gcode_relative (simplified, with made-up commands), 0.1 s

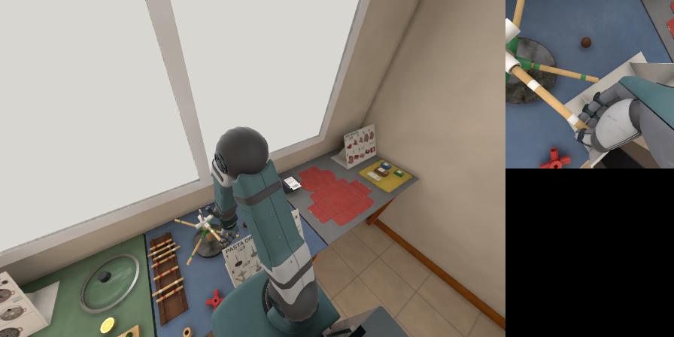R 372 85 243, -20 57 -80, 20 -77 -61, 7, tips 16 35 124, 24 58 125, 7 57 125. Base. Camera 14 133 1001, 65 -35 -67, -48 -88 0

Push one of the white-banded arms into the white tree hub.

G91 G1 X0.0 Y0.0 Z0.0 A0.0 B0.0 C0.0 S0.0
